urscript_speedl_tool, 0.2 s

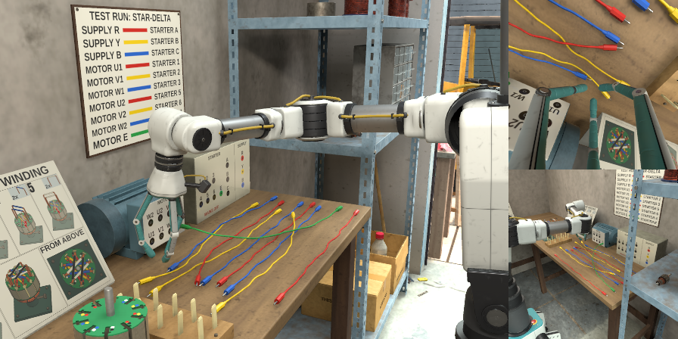R -213 477 1018, -13 99 2, -47 -5 -88, 27, tips 0 -20 199, 17 10 199, -17 10 199. Base. Camera 533, 0 27 96, 100 1 0

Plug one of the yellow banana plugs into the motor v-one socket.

speedl(in_tool([-0.005, 0.019, 0.002, -0.08, 0.09, -1.16]), a=5)
rq_move(216)
set_thumb([0.000, 0.000, 0.000])
set_index([0.000, 0.000, 0.000])
set_middle([0.000, 0.000, 0.000])
set_base([0.000, 0.000, 0.00])
